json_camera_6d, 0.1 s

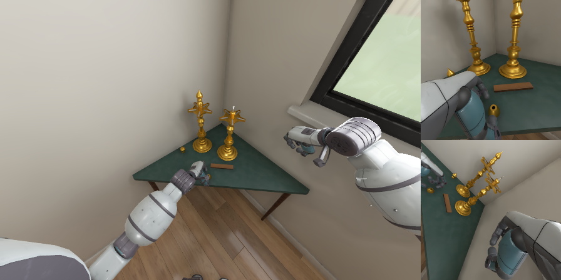R 375 39 647, 30 50 81, -49 -65 58, 0, tips 24 45 133, 27 71 136, 9 55 93. L -21 210 867, 42 56 71, 14 74 -66, 28, tips 24 -25 134, 25 -92 135, 9 -54 93. Base. Head 6 48. Camera 805, 0 -67 -74
{"right": {"position": [0.375, 0.039, 0.647], "rotation": [-0.816, 0.576, -0.051, -0.494, -0.648, 0.579], "gripper": 0.000, "thumb": [0.024, 0.045, 0.133], "index": [0.027, 0.071, 0.136], "middle": [0.009, 0.055, 0.093]}, "left": {"position": [-0.021, 0.210, 0.867], "rotation": [0.896, -0.376, -0.238, 0.136, 0.740, -0.659], "gripper": 0.028, "thumb": [0.024, -0.025, 0.134], "index": [0.025, -0.092, 0.135], "middle": [0.009, -0.054, 0.093]}, "base": [0.000, 0.000, 0.000], "head": [0.099, 0.839]}

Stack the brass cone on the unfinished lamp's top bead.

{"right": {"position": [0.375, 0.039, 0.647], "rotation": [-0.816, 0.576, -0.051, -0.494, -0.648, 0.579], "gripper": 0.000, "thumb": [0.024, 0.045, 0.133], "index": [0.026, 0.071, 0.136], "middle": [0.008, 0.055, 0.092]}, "left": {"position": [-0.012, 0.222, 0.882], "rotation": [0.896, -0.376, -0.237, 0.136, 0.741, -0.658], "gripper": 0.028, "thumb": [0.024, -0.024, 0.134], "index": [0.025, -0.092, 0.135], "middle": [0.009, -0.054, 0.093]}, "base": [0.000, 0.000, 0.000], "head": [0.098, 0.839]}
